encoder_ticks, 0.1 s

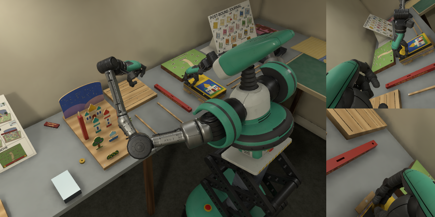R joints 115 52 -95 129 62 -70 67, 487 -71 51, -1 0 -100, 95 30 0, 5, tips 12 38 121, 23 53 122, 7 63 124, -9 40 58, -21 40 53. L joints 80 64 -20 94 121 -99 -37, 480 288 262, 6 -26 -96, -23 94 -26, 17, tips 17 -24 106, 17 -69 108, 7 -43 74, -10 -40 66, -21 -39 59. Torso joints 127. Base. Camera -326 832 992, 56 -47 -68, -65 -76 0
3359,2636,963,3520,2752,1248,2805,5,12,38,121,23,53,122,7,63,124,-9,40,58,-21,40,53,2958,2774,1823,3112,3421,922,1624,17,17,-24,106,17,-69,108,7,-43,74,-10,-40,66,-21,-39,59,127,0,0,2048

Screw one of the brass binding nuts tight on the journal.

3363,2553,950,3508,2709,1084,3064,0,18,61,111,22,48,119,6,47,118,-10,41,56,-21,40,52,2957,2773,1822,3112,3420,923,1624,17,17,-24,107,17,-70,108,7,-43,73,-10,-40,66,-22,-39,58,128,0,0,2048
